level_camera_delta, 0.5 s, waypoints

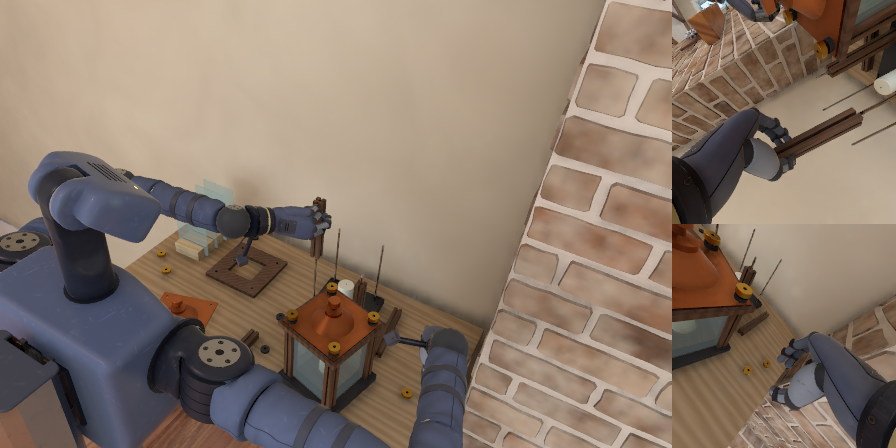R 263 951 769, 1 100 6, 19 -6 98, 38, tips 15 20 124, 24 73 126, 6 73 126, -10 40 66, -21 39 59. L 12 800 1067, 47 22 85, -87 -2 48, 18, tips 15 -30 124, 23 -63 125, 5 -63 125, -10 -42 56, -21 -38 54. Base. Camera 1994, 4 61 79, 100 -7 0

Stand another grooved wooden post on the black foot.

R500500500500500500501t500500500m500500500r500500499l501500499 L500508500499500500486t503470488i498515495m500515494r501500500l501499500 B499500500
